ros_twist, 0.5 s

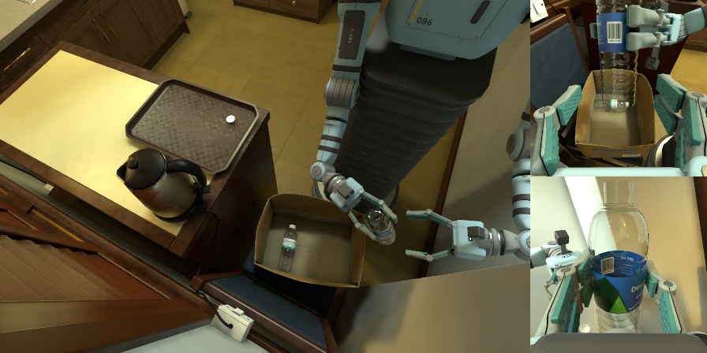R 501 57 1041, 47 85 24, 87 -40 -29, 56. L 476 141 1004, 21 -90 -38, -97 -24 5, 88. Camera 755 -72 1720, -34 -27 -90, -45 89 -10

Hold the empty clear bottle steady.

right_twist: {linear: {x: 0.000, y: 0.000, z: 0.000}, angular: {x: 0.00, y: 0.00, z: 0.00}}
right_gripper: {position: 0.054}
left_twist: {linear: {x: 0.016, y: -0.061, z: -0.027}, angular: {x: 0.00, y: 0.00, z: 0.00}}
left_gripper: {position: 0.088}
